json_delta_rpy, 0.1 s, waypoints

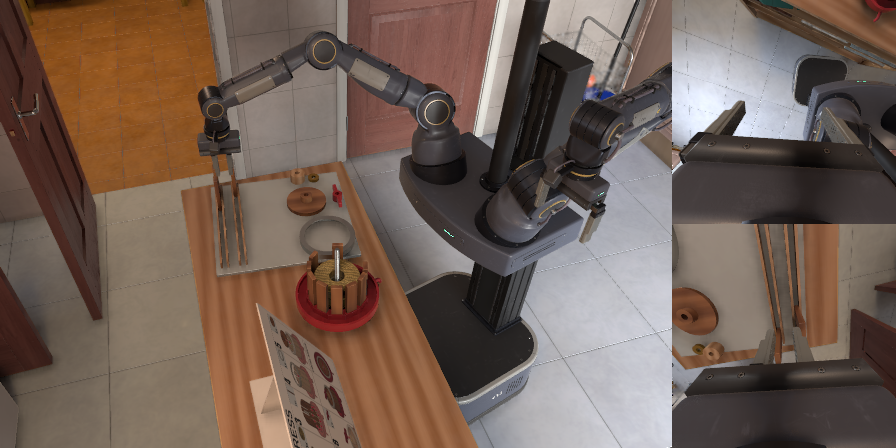R 595 -436 154, 0 0 -100, 92 -38 0, 25. L 180 359 405, 0 0 -100, 0 -100 0, 110. Base. Camera 1014 874 1233, -37 -62 -69, -85 52 0

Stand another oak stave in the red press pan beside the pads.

{"right": {"position": {"x": 25.7, "y": -16.0, "z": -11.7}, "rotation": {"roll": -0.1, "pitch": 0.0, "yaw": 2.8}}, "left": {"position": {"x": 0.1, "y": 0.8, "z": -0.3}, "rotation": {"roll": 0.2, "pitch": 0.3, "yaw": 0.1}}, "base": {"forward": 0.7, "left": 0.5, "turn_left": 0.0}}
